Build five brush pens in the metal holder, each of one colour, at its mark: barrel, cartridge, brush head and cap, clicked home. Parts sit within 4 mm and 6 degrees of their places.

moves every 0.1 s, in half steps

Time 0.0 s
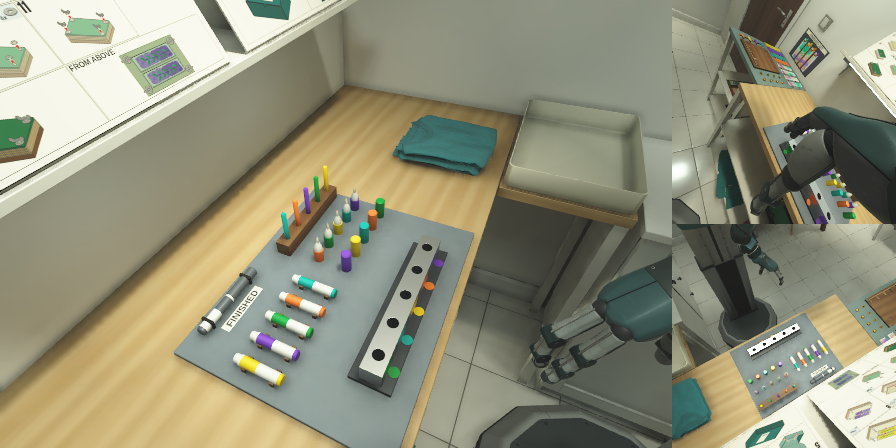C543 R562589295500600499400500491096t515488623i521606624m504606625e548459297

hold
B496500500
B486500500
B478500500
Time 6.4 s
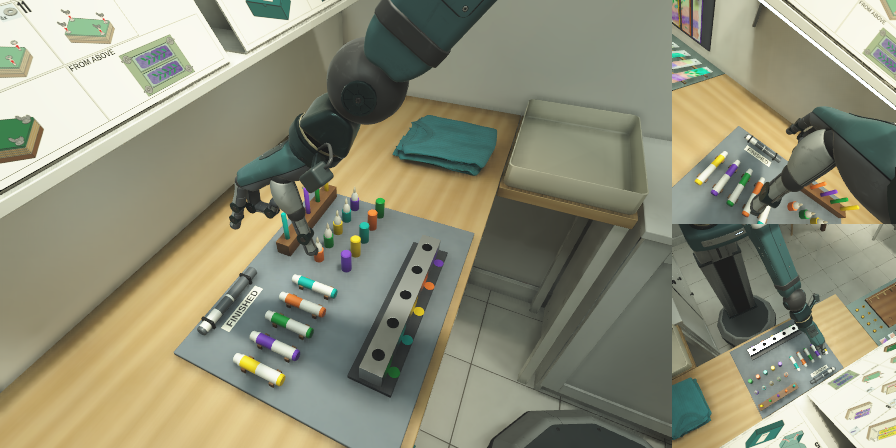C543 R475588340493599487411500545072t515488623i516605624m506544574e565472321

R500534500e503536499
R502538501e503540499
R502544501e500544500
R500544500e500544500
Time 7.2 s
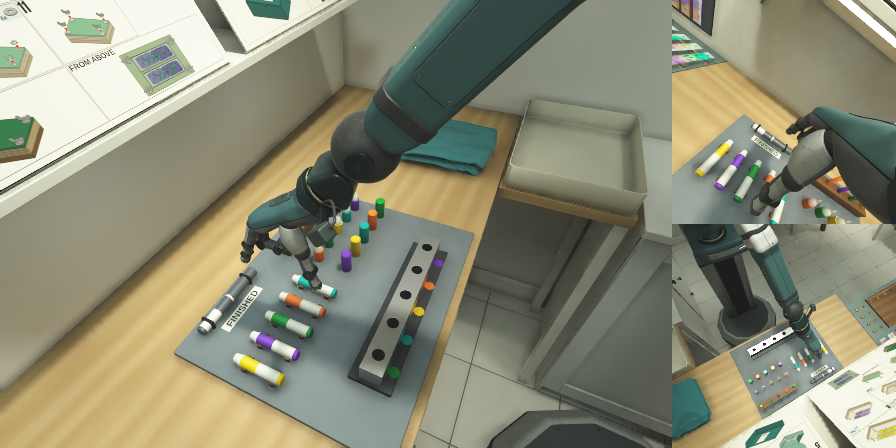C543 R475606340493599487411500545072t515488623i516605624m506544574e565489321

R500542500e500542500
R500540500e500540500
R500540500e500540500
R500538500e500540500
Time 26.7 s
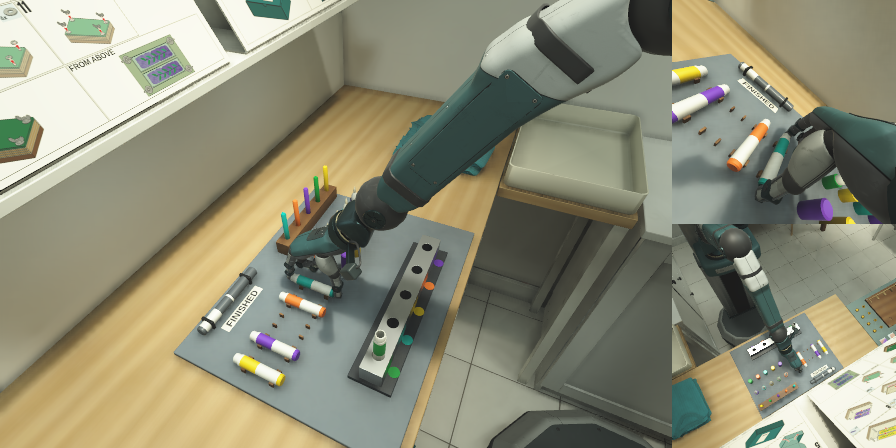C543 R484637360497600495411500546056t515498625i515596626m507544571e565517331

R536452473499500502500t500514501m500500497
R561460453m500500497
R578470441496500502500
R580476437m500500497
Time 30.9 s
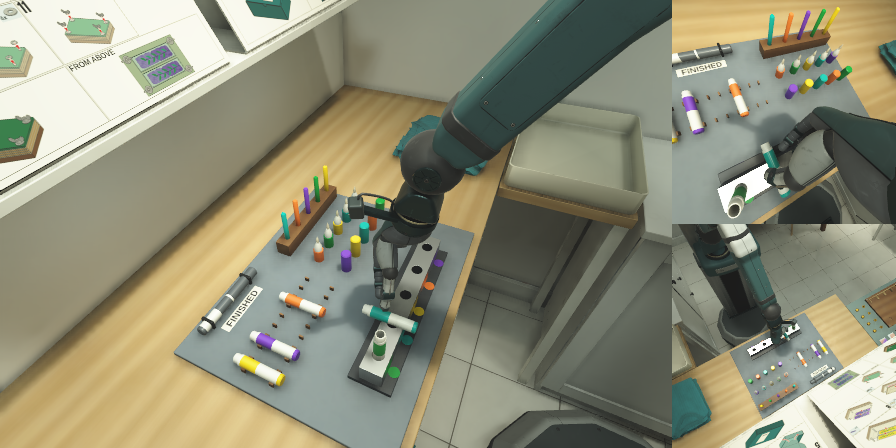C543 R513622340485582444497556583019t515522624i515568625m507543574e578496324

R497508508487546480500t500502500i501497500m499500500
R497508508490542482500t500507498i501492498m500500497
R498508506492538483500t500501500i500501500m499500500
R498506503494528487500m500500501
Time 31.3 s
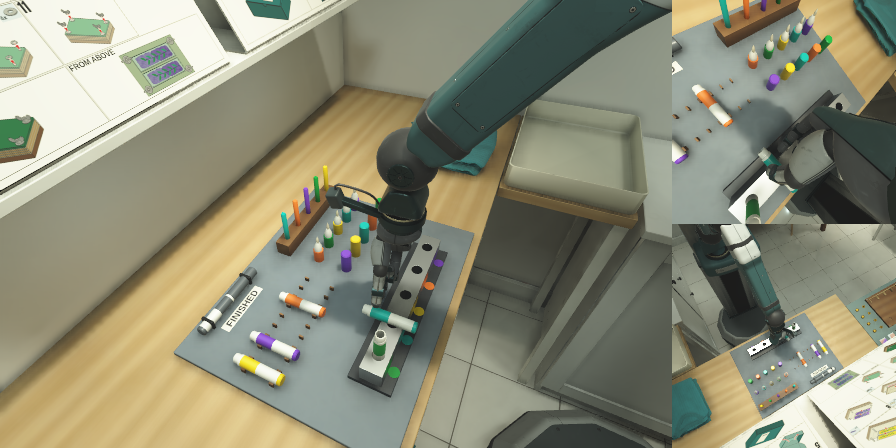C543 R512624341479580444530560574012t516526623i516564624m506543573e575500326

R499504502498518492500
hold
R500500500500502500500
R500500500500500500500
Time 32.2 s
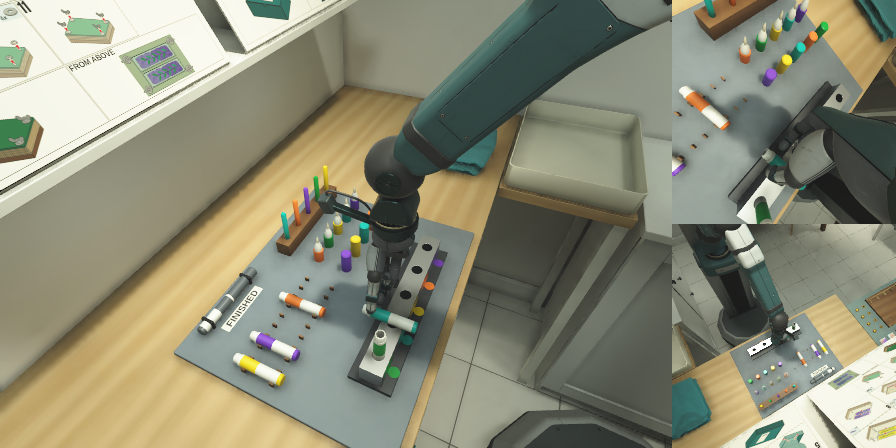C543 R511627340478580444537560571017t515524625i516569625m506543575e572503326

R494518487500498500500
R498510492
R499504497
hold
hold
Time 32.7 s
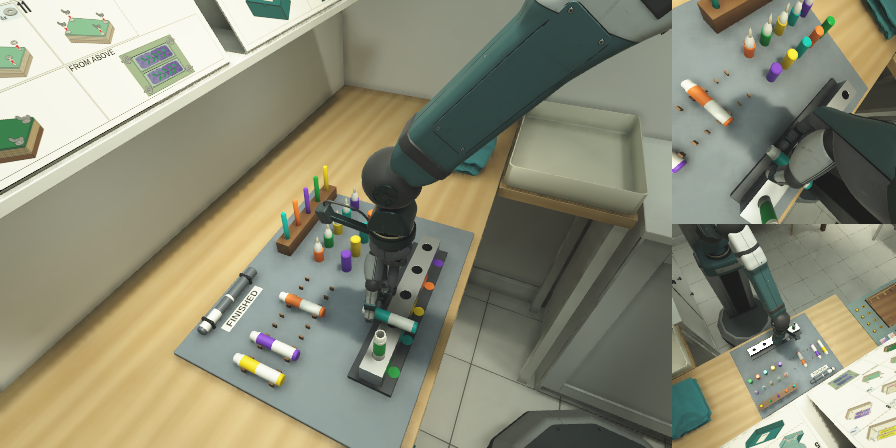C543 R510629339478580444537560571017t515524625i516569625m506543575e571504325

Rt500506500i500495500
hold
Rt500506500i500495500
Rt500505500i500495500
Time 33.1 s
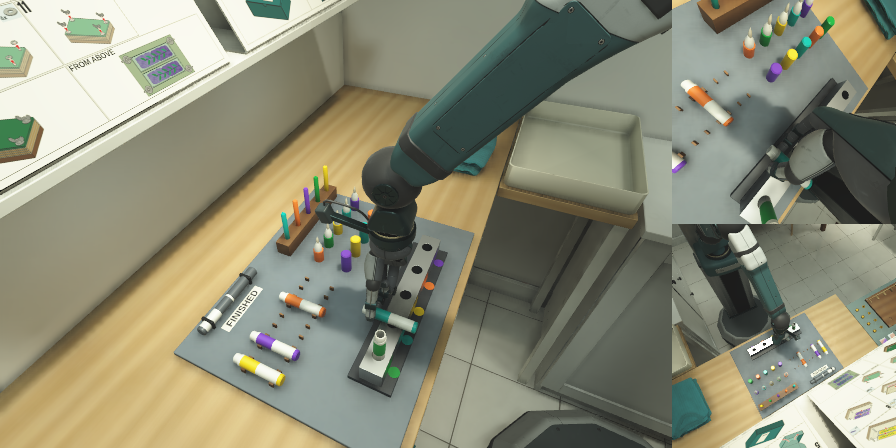C543 R510629339478580444537560571009t516530625i516564626m506543575e571504325

Rt500504500i500495500
Rt499505500i500494500
Rt500502499i500497499
Rt501507498i501493498m500500498
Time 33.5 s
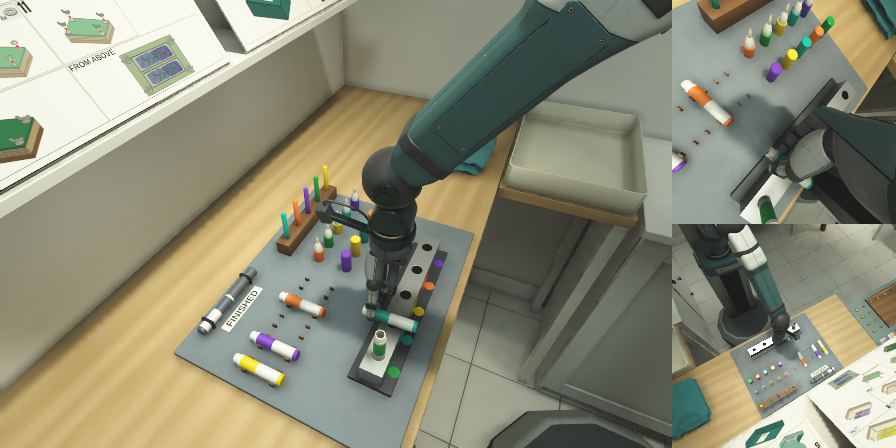C543 R510629339478580444537560571006t515532625i515561626m506543575e571504325

Rt501512496i502489496m500500497
Rt501514496i502488496
R502498501500498500500t501514496i502487496m500500497
R503482499503498507500m500500497
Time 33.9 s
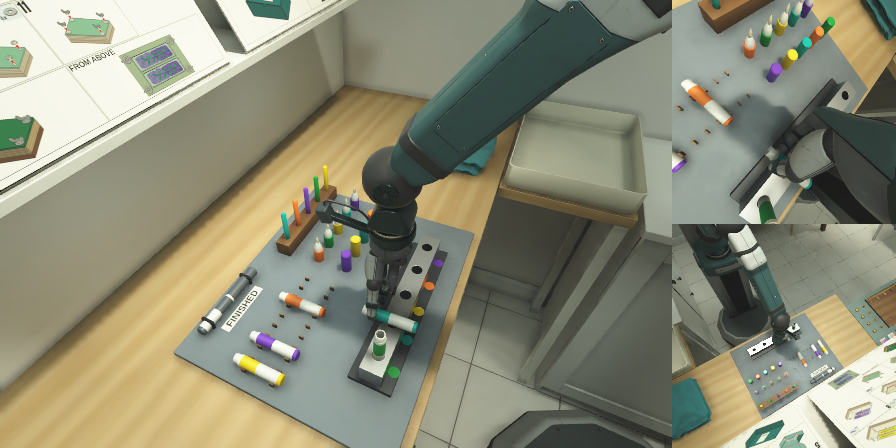C543 R510628339478580444536560572004t515533624i516560625m506544571e571504325

R507466497507498519500m500500497
R510462495512496534500m500500497
R514466493517494544500
R516470494520494551500m500500497
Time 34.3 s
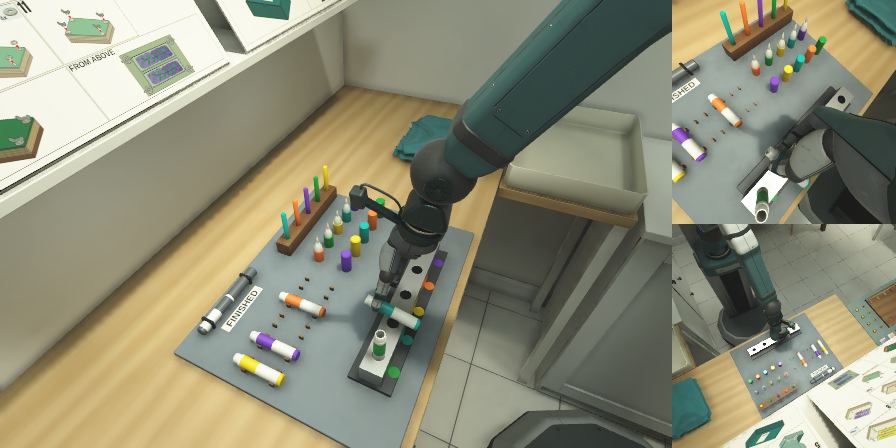C543 R512621338460577451518559578004t515533624i516560626m506544568e579494322

R516472494520494551500
R514474493520494551500m500500497
R513476494522496552500
R513480494522496552500m500500497
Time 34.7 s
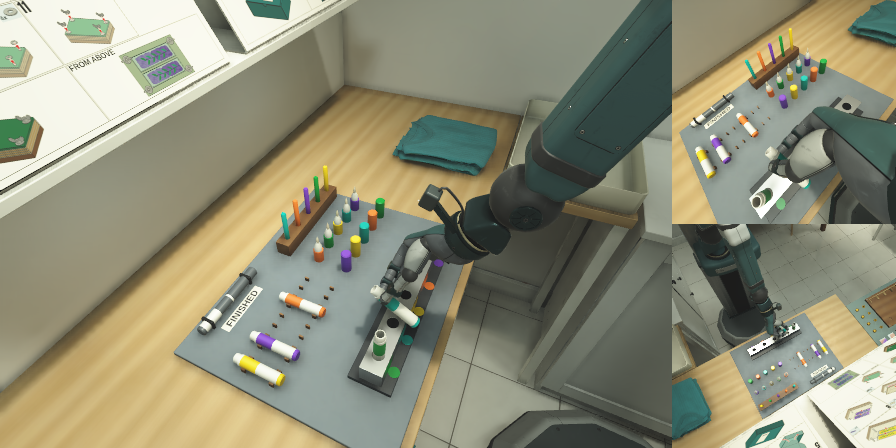C543 R514615337435564460494549587004t515533624i516560626m507544565e585488320

R513482494523496550500
R512486493523496550500
R510490492523496553500
R510498492523496553500
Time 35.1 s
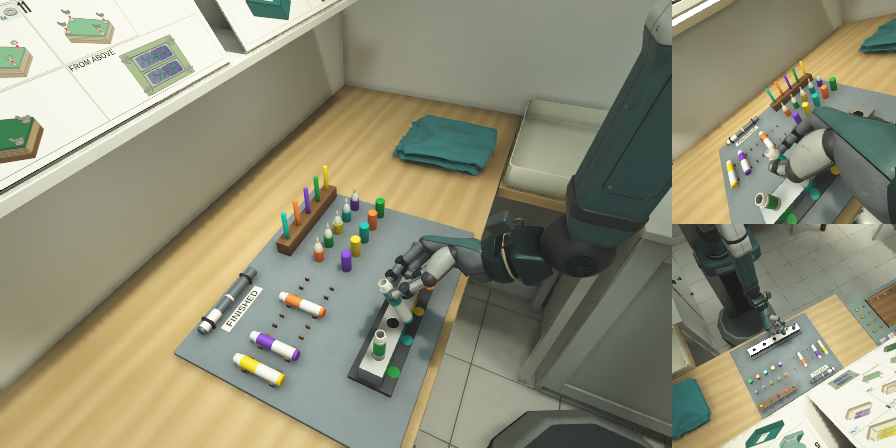C543 R516611336416543466477528593004t515533624i516560626m507544563e579494322

R509504494523498550500
R510510495522498547500
R509512494520498543500
R505512496515500536500
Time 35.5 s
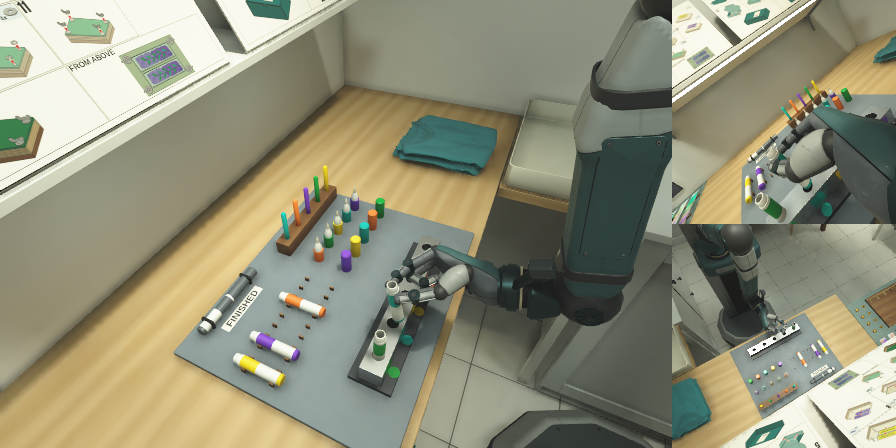C543 R518612334407520470470505595004t515533624i516560626m507544563e565513327

R504508498508500524500
R503504499504500512500
R500502500
hold
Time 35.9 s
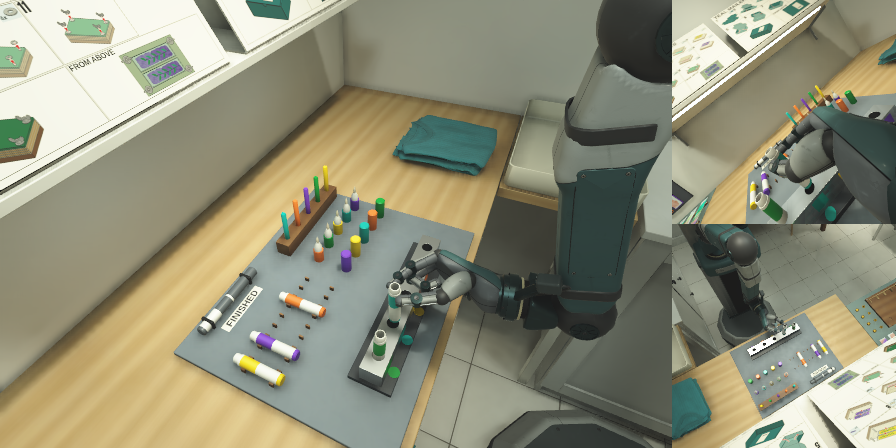C543 R518612334405513470470500595004t515533624i516560626m507544563e562522328

hold
hold
R502506501496500507500
R503512502491502511500
R505514503491502511500
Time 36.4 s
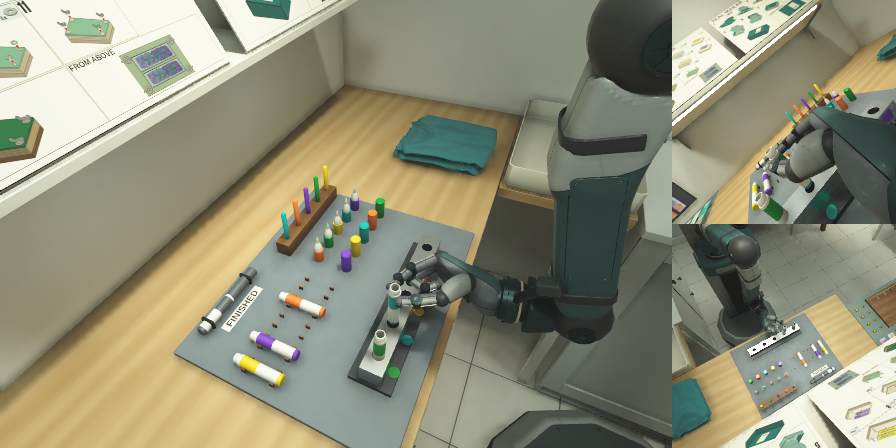C543 R519614335405509470470502595004t515533624i516560626m507544563e561525328

R503512502t503513496m500501500
R502512501498500503500
R500518500
R500524500
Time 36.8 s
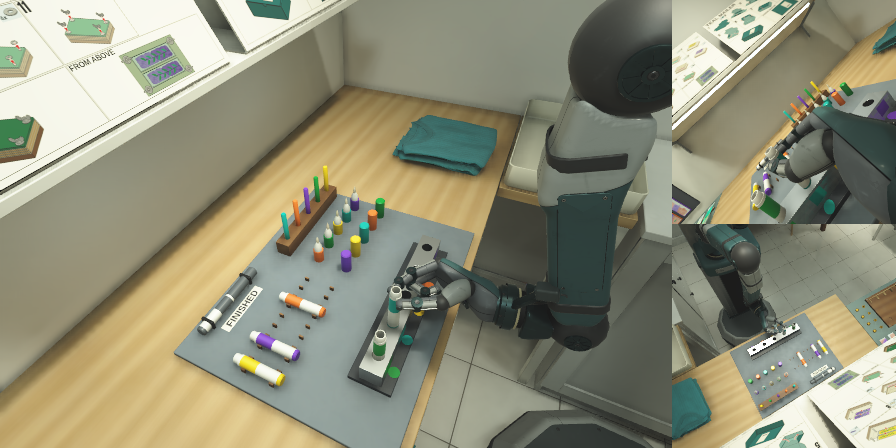C543 R519616335405505470471503596004t516533624i516560626m507545563e559530329

R500530500
R502530501
R502526501
hold
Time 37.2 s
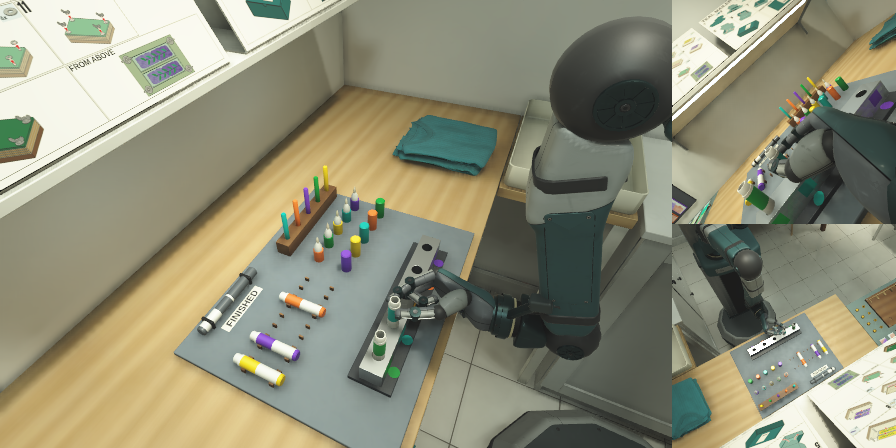C543 R519622335405505471471503596004t516533624i516560626m507545563e558536330

R500504500
hold
hold
Rt500507498i501494498
R499498502t499500500i500499500
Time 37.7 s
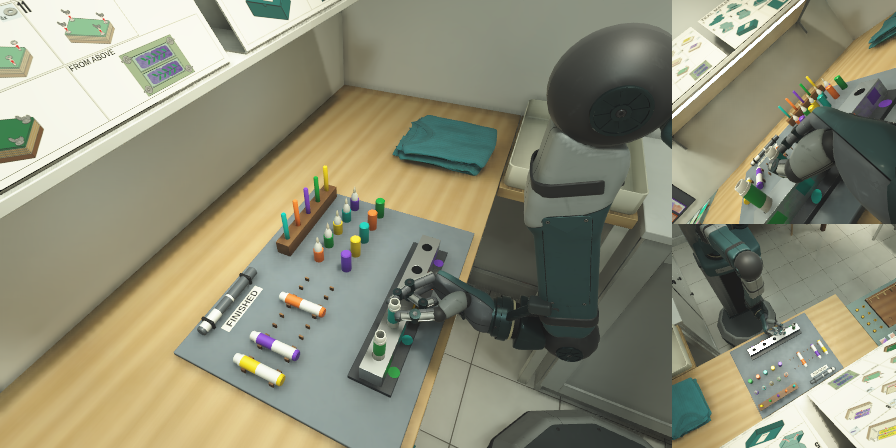C543 R519623335405505471471503596005t516533624i516561626m507545563e558537330

R499496502t500498500i500502500
R500492500t500496500i499504500
R500474500t501490500i500510500m500500502
R498452499501500498500t500478499i500522499m500500504
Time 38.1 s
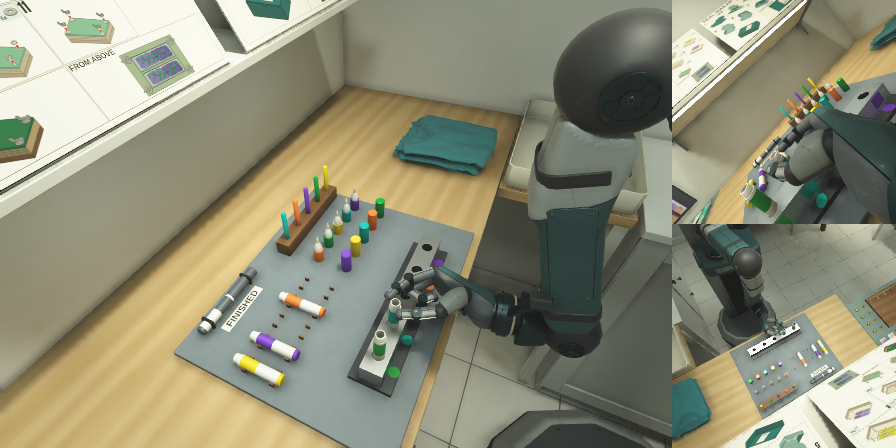C543 R519619335405505471471503596016t516526625i515568626m507545564e558534329

R488430497505498492500t500480500i500520500m500499504
R471424493512494481500t499486500m500498508
R451456488521490471500t499495500m500499507
R437496484529486462500
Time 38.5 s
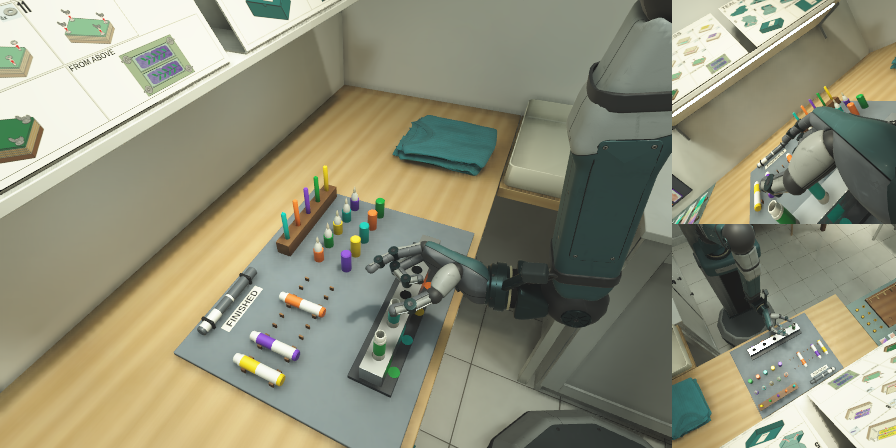C543 R512609333408523468466497594040t515509625i515585626m507543572e565514325

R426518481531482458500m500501503
R425522483531480458500
R428522483531478458500
R430524484531478458500
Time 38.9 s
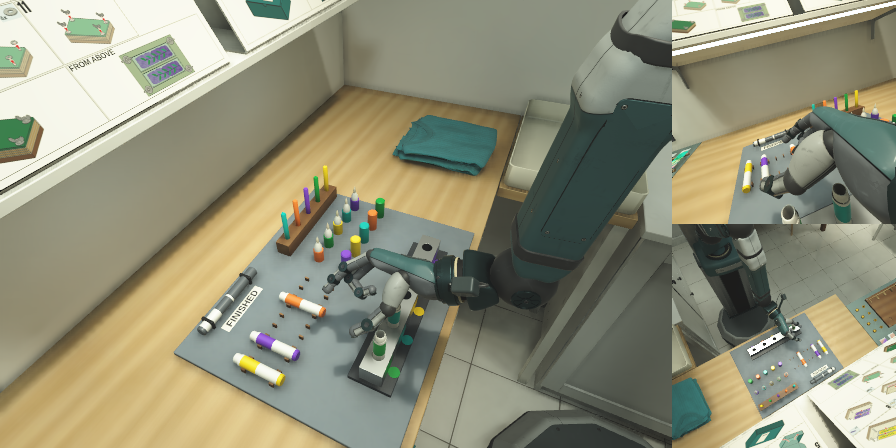C543 R496615329425556465451489586041t515509624i515585626m507544574e568505320

R428524483530476460500
R427522484528474461500
R428524483528472461500
R428524483529470462500
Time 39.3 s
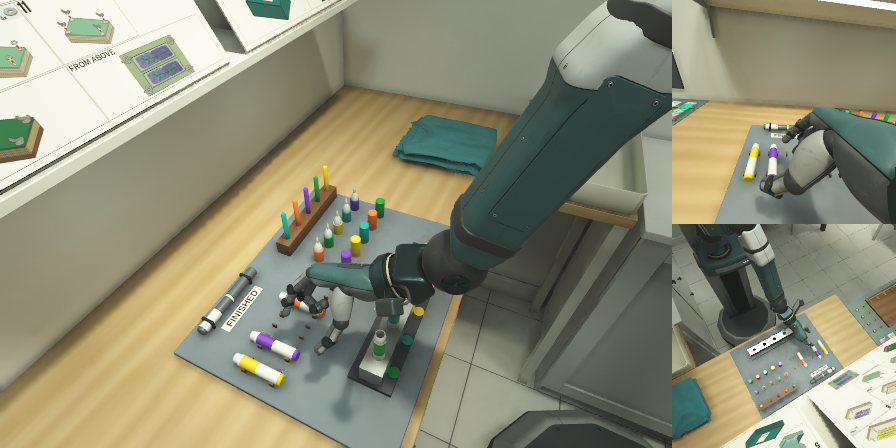C543 R482621325452581467431488572041t515509624i515585626m507544574e568505316

R428526483528468463500
R428526483525468464500
R437522484522470469500
R449518487516474475500
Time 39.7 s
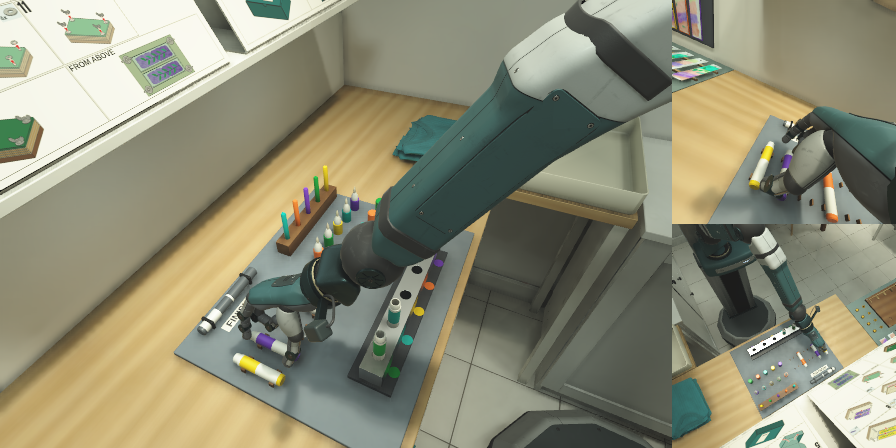C543 R469626322480595475415496552041t515509624i515585626m507544574e563511314

R463514491512480481500
R474510496508486488500
R488504497
hold
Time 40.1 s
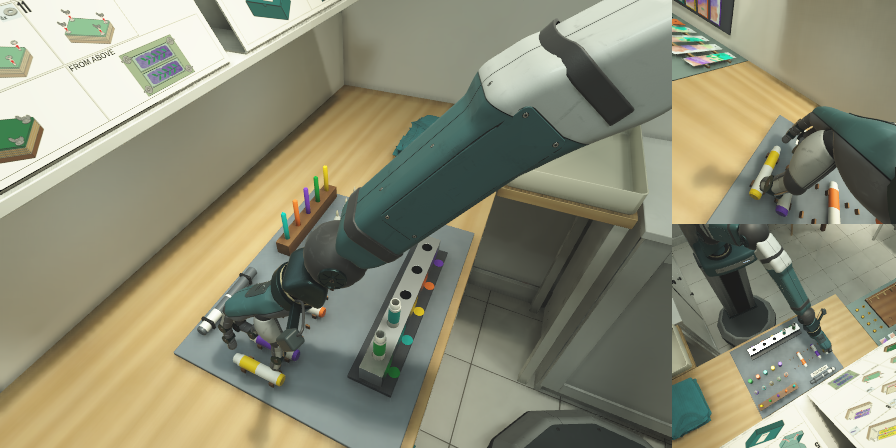C543 R464628321489597478411500545041t515509624i515585626m507544574e560517313

R500500500500500500500
hold
hold
R502510501t500493500i500507500
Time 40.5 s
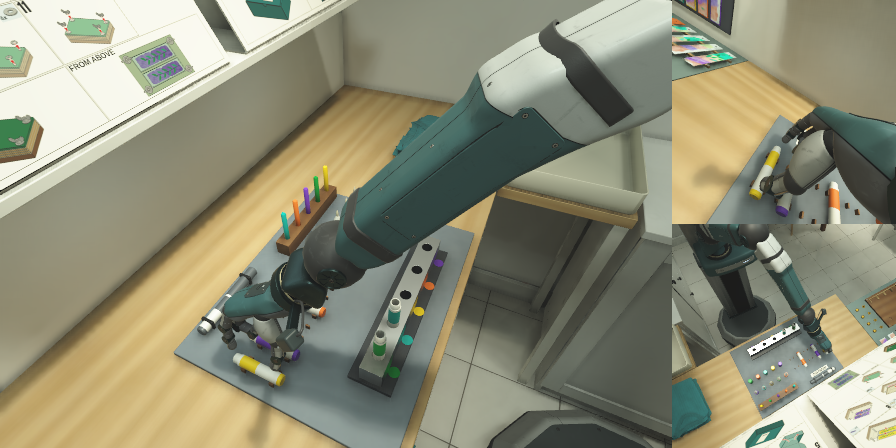C543 R464628321489597478411500545041t515509624i515585626m507544574e560517313

R502522501t500481499i500517499
R500532500t500480499i500519498
R500536500
R502536501
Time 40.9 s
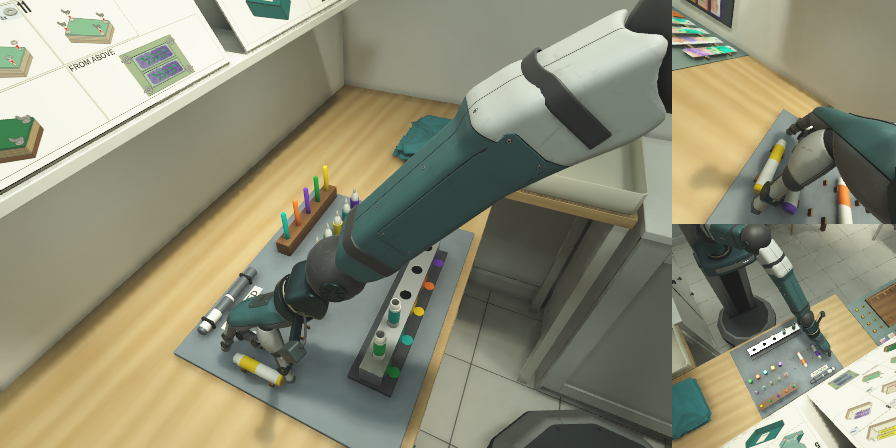C543 R465635321489597478411501545071t515489623i515605624m507544574e558521313

R500532500
R500520500
hold
hold
hold
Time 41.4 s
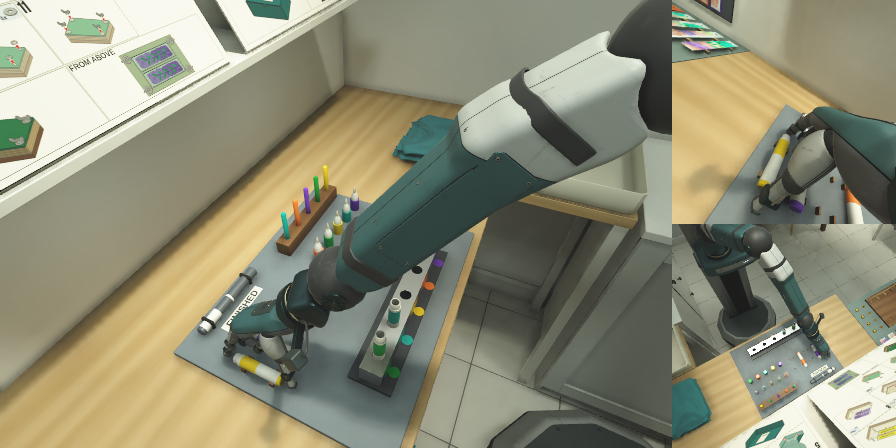C543 R465639321489597478411500545072t515488623i515606624m507544574e557524313

Rt500510501i500496501
hold
Rt500509501i500495501
Rt500507501i500492501
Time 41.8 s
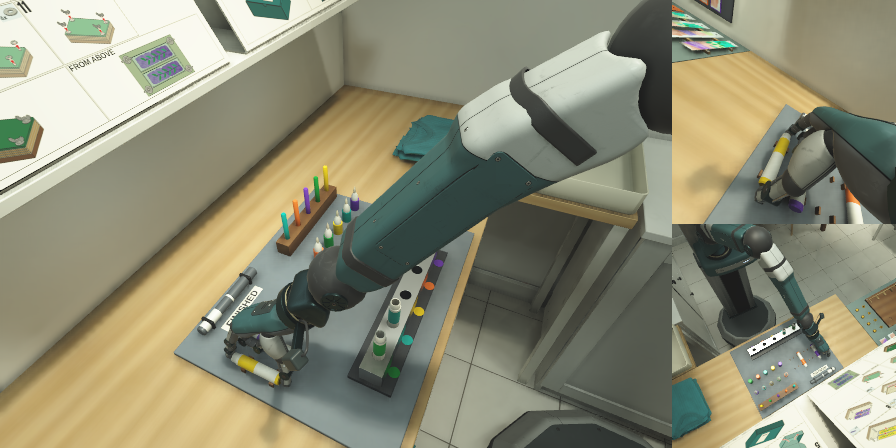C543 R465639321489597478411500545059t515498624i515600625m507544574e557524313

Rt500507500
Rt500504501i500497501
Rt500509501i500493502m500500498
Rt500514501i500487502m500500497
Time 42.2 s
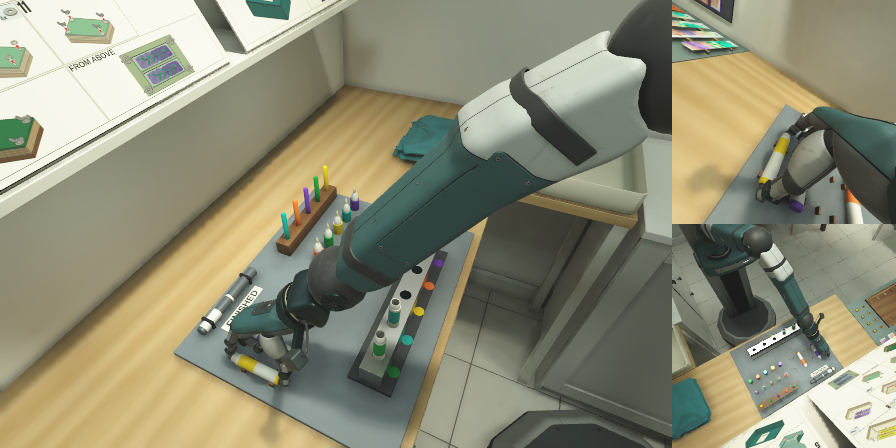C543 R465639321489597478411500545057t515499624i515599625m507544573e557524313

R500496500t501515501i501485502m500500497
R503476502501500503500m500500497
R510454506t501515501i500487502m500500497
R535444520505498503500m500500497
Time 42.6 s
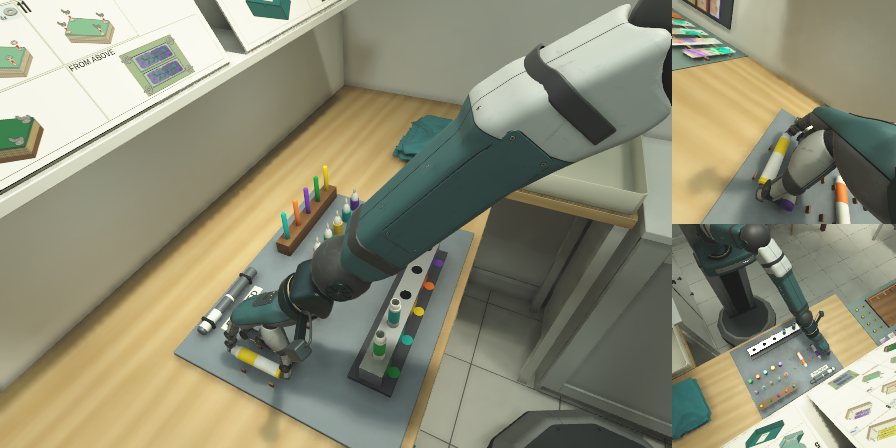C543 R466632322488597479411499545056t515500624i515597626m507544569e559520314

R562448533510496504500m500500497
R577454542511498502500
R581458547511498498500m500500497
R581460552510500495500
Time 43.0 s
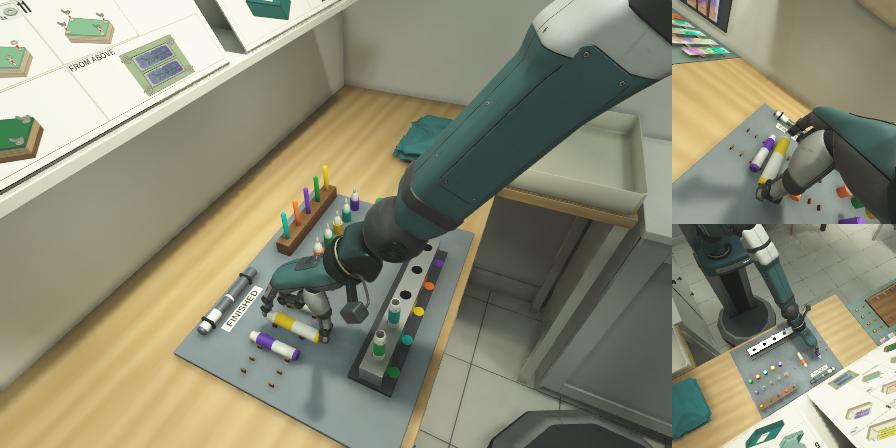C543 R482623331487598486410494543056t515500625i515598625m507544566e567506317

R580460556508500491500m500500497
R579460558508502488500
R579464558508502488500
R584474554508502488500m500501498
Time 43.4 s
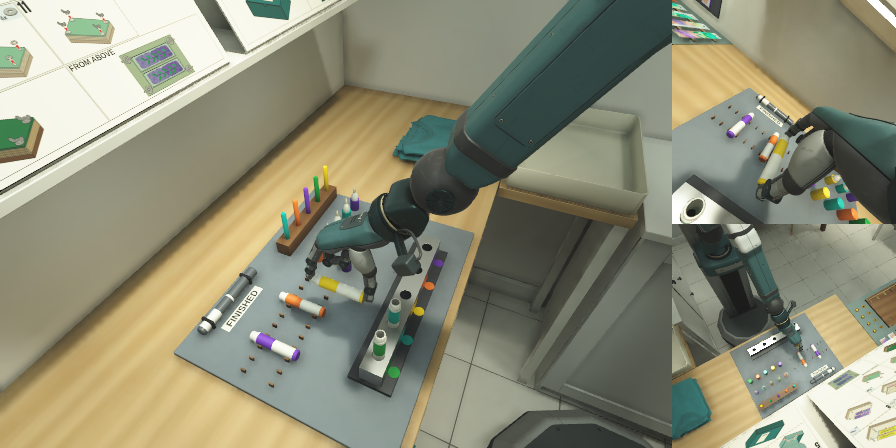C543 R499615343493599492410498544056t515500625i515598625m507544564e578494320

R590488548506502490500
R593514533507502493500
R588538518507500497500
R571552507506500499500
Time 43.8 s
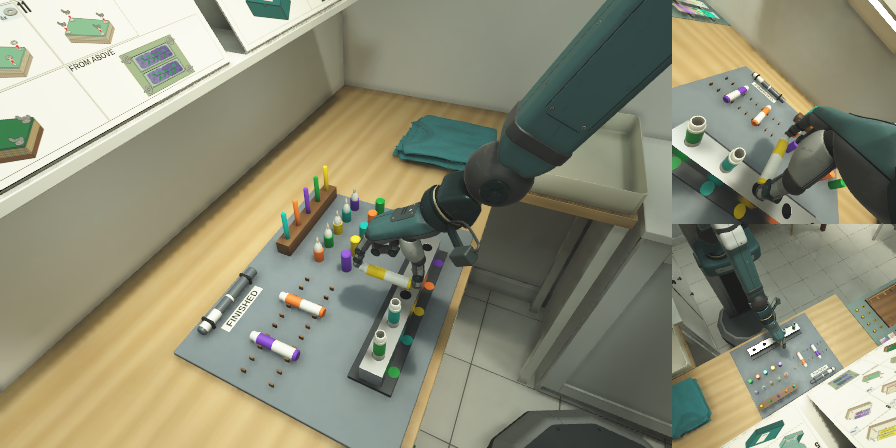C543 R518619349497600497411499545056t515500625i515598625m507545562e585489323

R551554502
R528546501501500498500
R512534500
R502518501
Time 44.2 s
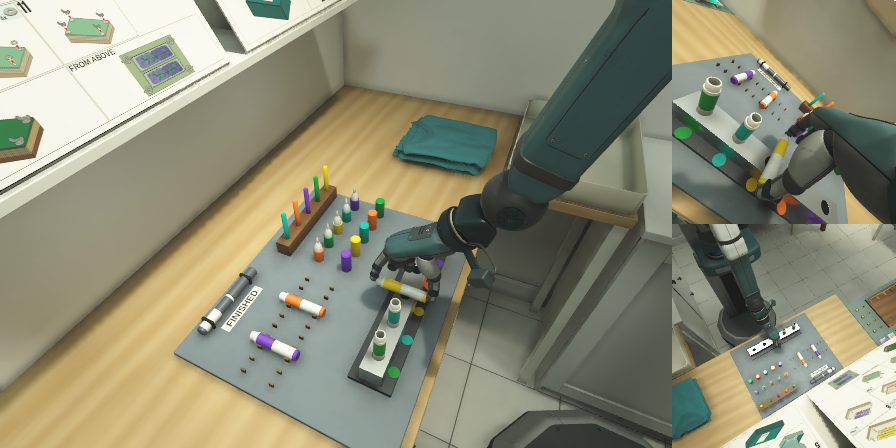C543 R523628349498600498411499545056t515500625i515598625m507545562e581493326

hold
hold
hold
Rt500507500i501493501
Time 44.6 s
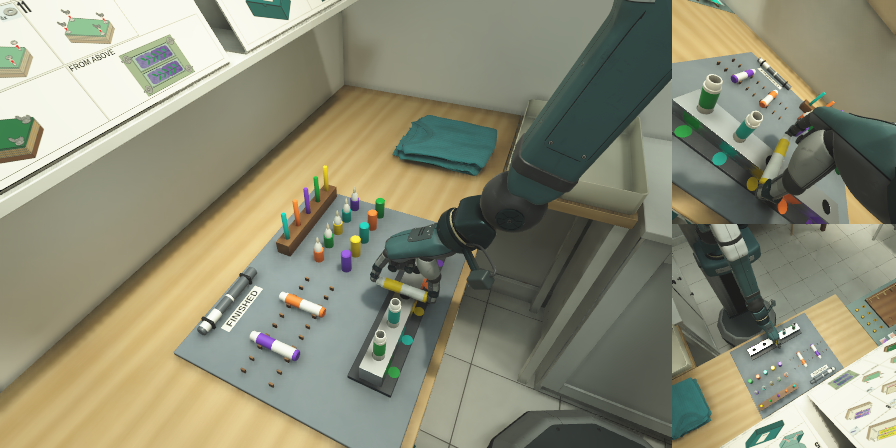C543 R523628349498600498411499545056t515500625i515598625m507545562e581494327

R500498500t500501500i500499500
Rt500498500i500502500
R498496499t500496500i500504499
R498484499t500489499i500506499m500499503
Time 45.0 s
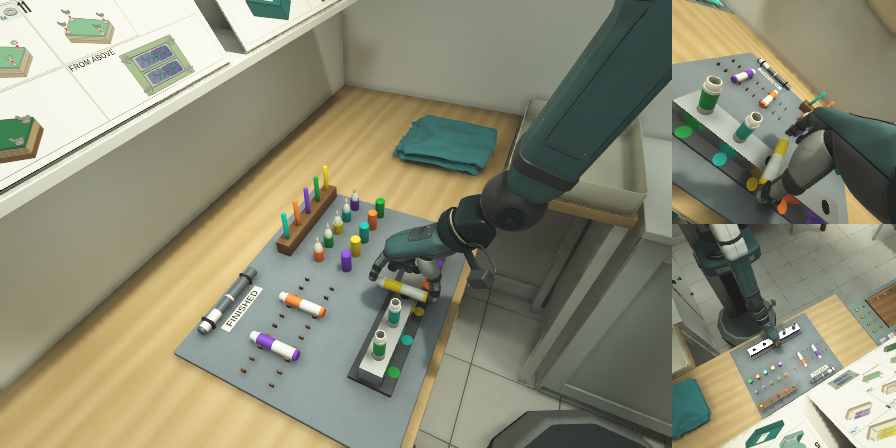C543 R523627349498600498411499545062t515496624i515601625m507545562e581494327

R500472500m500499506
R502468501m500500507
R500472500m500500506
R500486500m500500506
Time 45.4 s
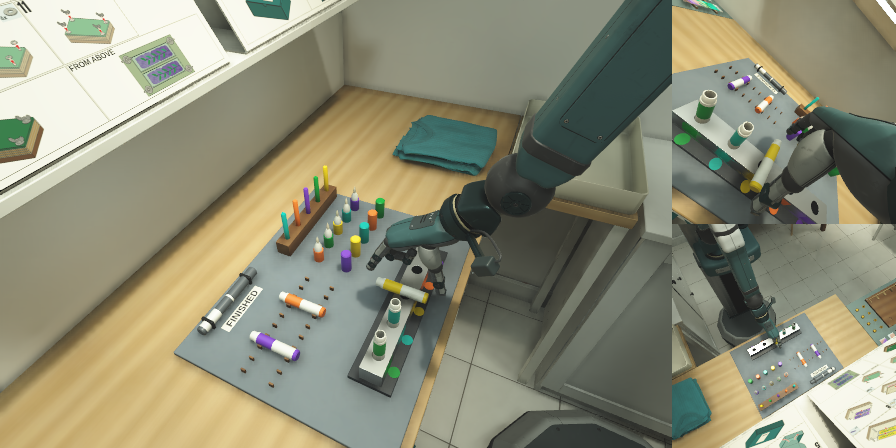C543 R523621349497600498411499545072t515488623i515606624m507544570e585490325

R500496500
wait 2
Rm500500501
hold
R499500502497504501500t500513502i500486502
R498498503489512498500t500516502i500483502
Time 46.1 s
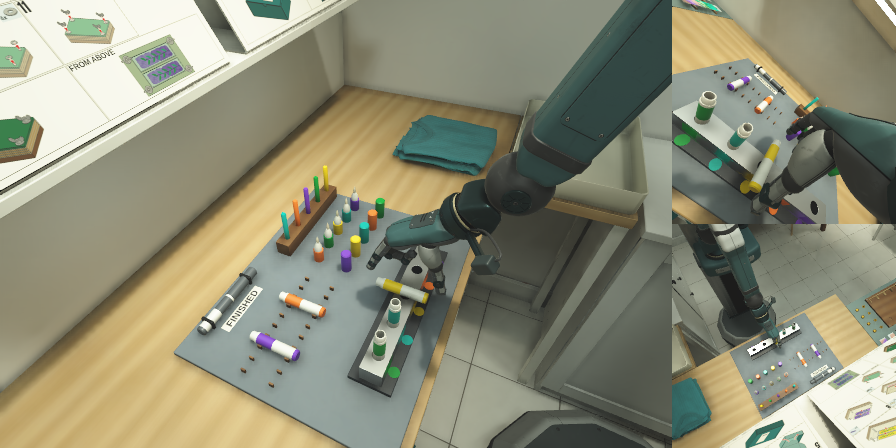C543 R523621349497600497411499546068t515490624i515603624m507544574e585489325

R496498507482522495500t500515501i500485501
R496498510475532494500t500510500i500489500
R497498512472538492500t500509500i500489500
R496498514470542491500t500511500i500489500
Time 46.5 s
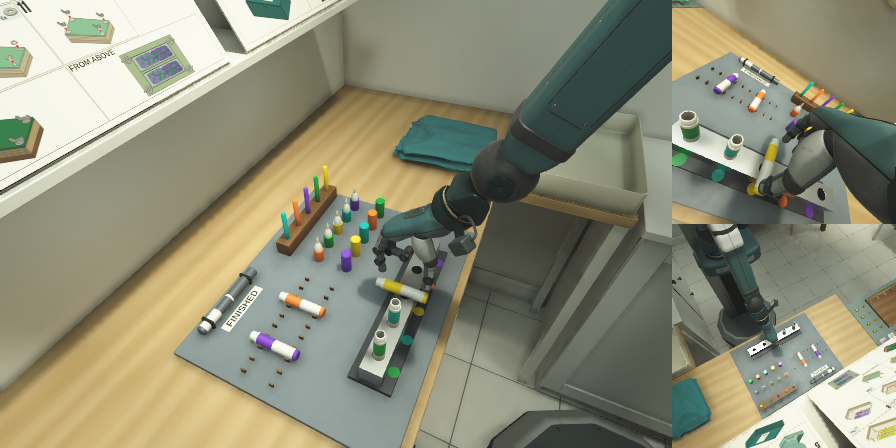C543 R522621350499598481423512563041t515507625i515584626m507544574e586490326

R495500511470544491500t500510500i500488500
R495500511471544489500t500508500i500490500
R497500512474546488500t500508500i500494500
R499502513474546488500t500500499i500497499
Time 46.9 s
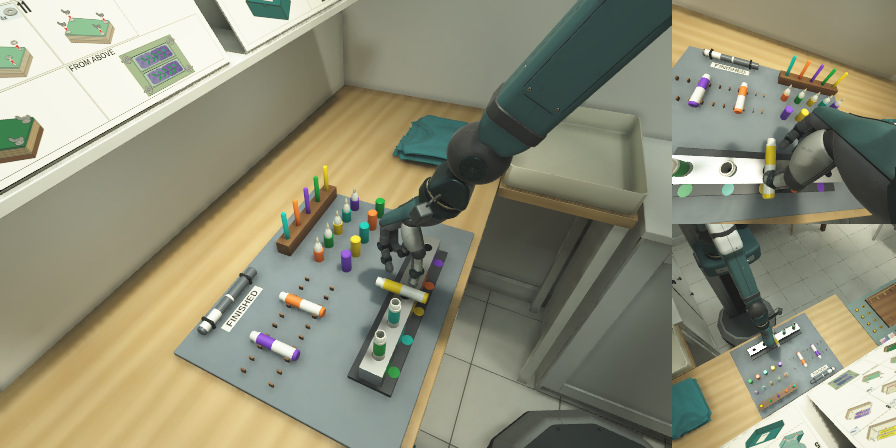C543 R521621351497592461449532580024t515518625i515571626m507544574e585491328

R500504512477546488500t501504499i501492499m500500499
R498504511478546486500t500504500i500499500m499500500
R496506510480546487500t500505500i500497500
R496508510481546485500t500501500i500503500
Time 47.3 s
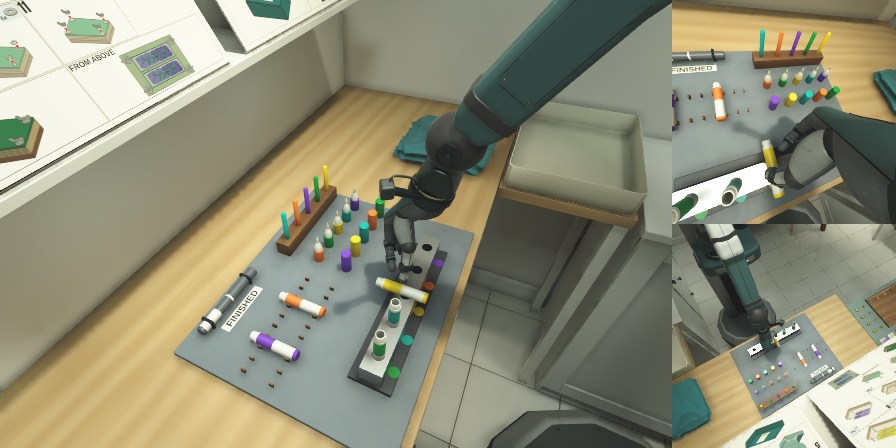C543 R520621353490585449481549585018t515523624i516568625m506544574e583494330

R498508511482548484500t500501500
R499508509485548483500t500501500
R497508508486546484500i499501500
R498508506489542484500
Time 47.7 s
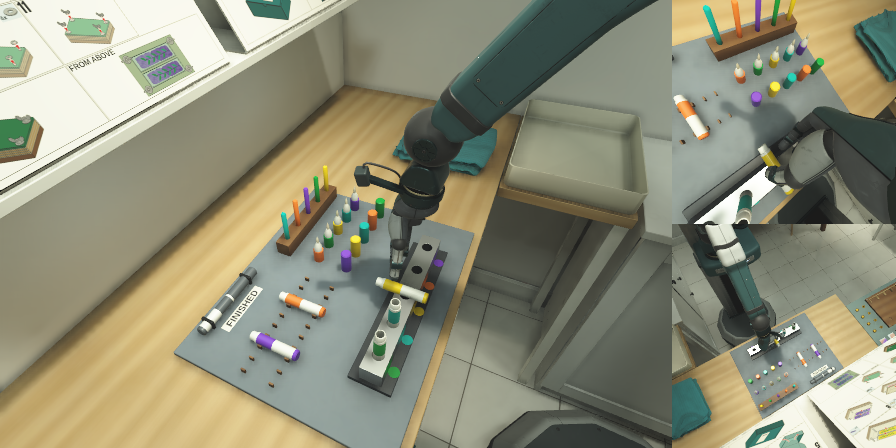C543 R519623354481581444516559579018t515524624i516569625m506544574e580498332

R498508506491536485500
R498506503493526488500
R499502502495516492500
R499500502498508496500
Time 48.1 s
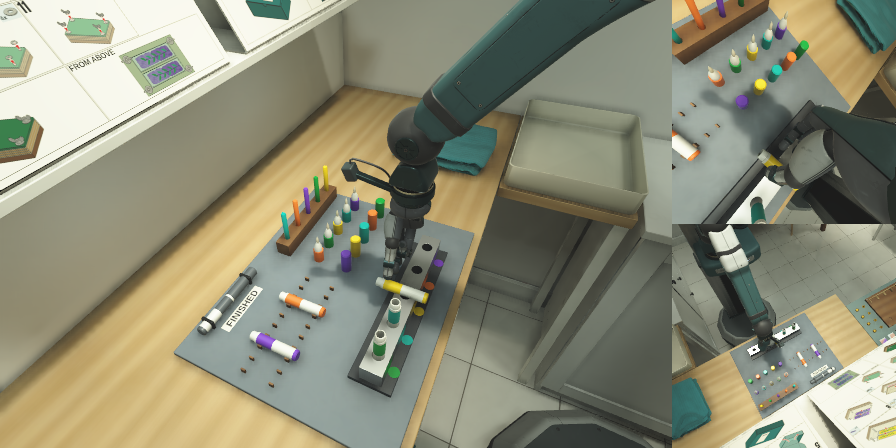C543 R519624355477580444537560571018t515524624i515569625m506544574e577501333

hold
hold
R495510492500498500500
R490520486502496501500
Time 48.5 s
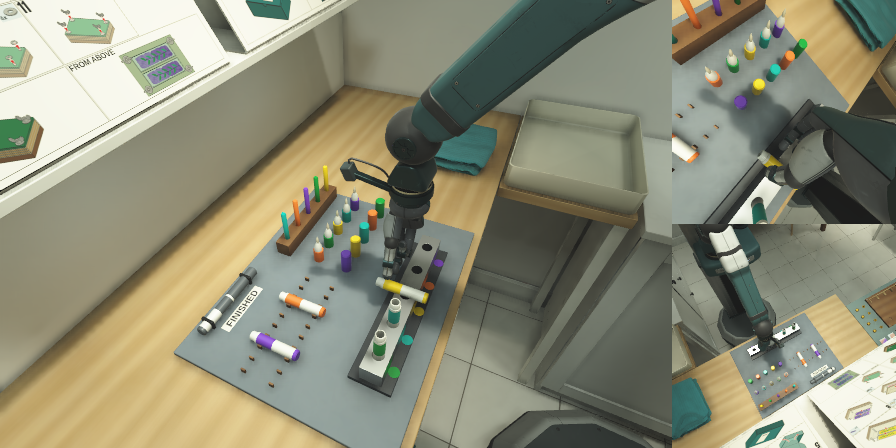C543 R519625355477580444538560570018t515524624i515569625m506544574e577502333

R488524485502494501500
R491518487500496500500
R497510493
hold
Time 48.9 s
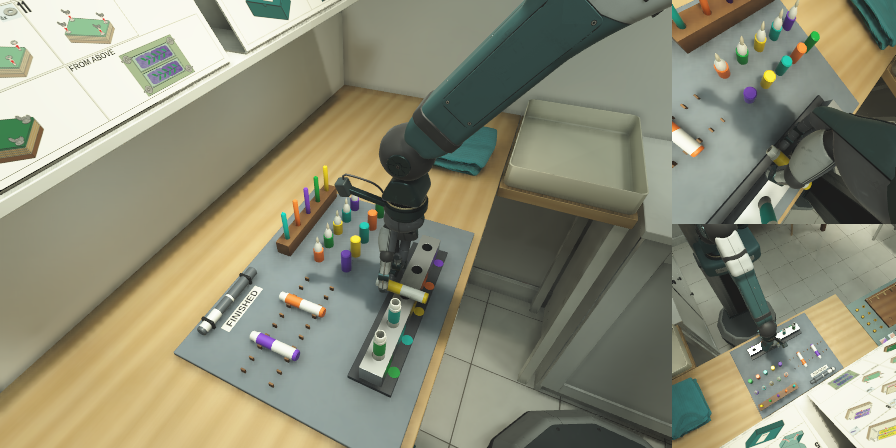C543 R517629352478580444536560571018t515524624i515569625m506544574e574504333

hold
hold
Rt500505500i500496500
hold
Rt500505500
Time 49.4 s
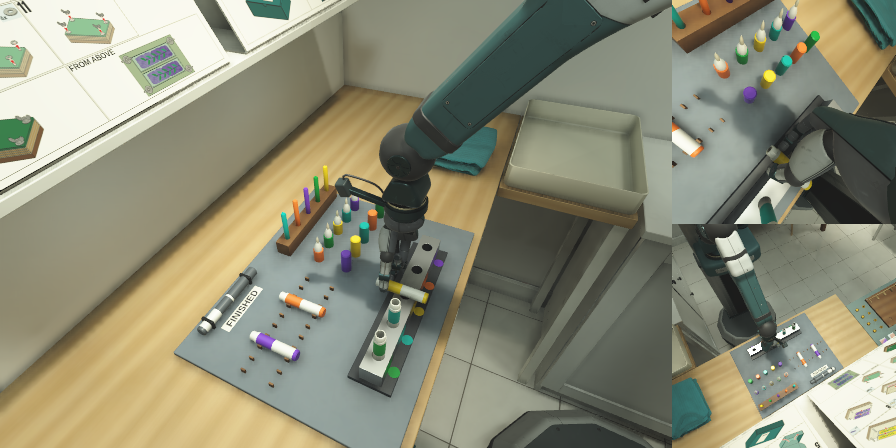C543 R517629352478580444536560571012t515528624i515567625m506544574e574504333

Rt500504500i500496500
Rt500504500i500496500
Rt500504500i500496500
Rt499504500i500496500
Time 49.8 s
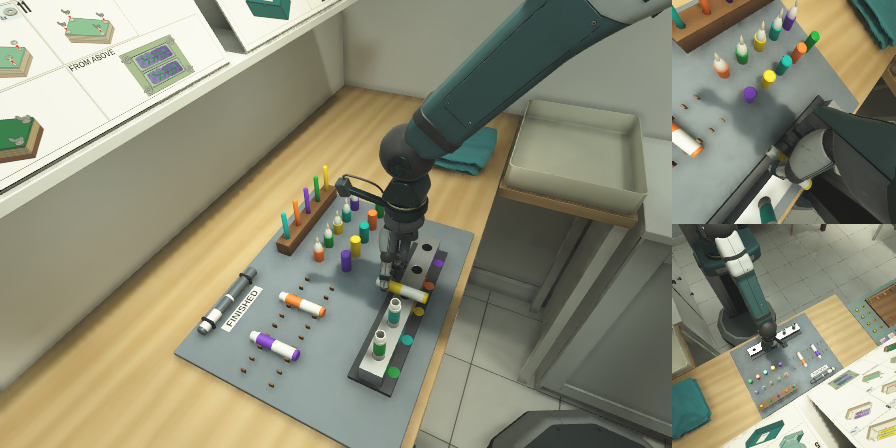C543 R517629352478580444536560571007t516532625i515563625m506544574e574504333

Rt499502500i500496500
Rt500504499i500496499
Rt501509497i501492497m501500497
Rt502513496i502488496
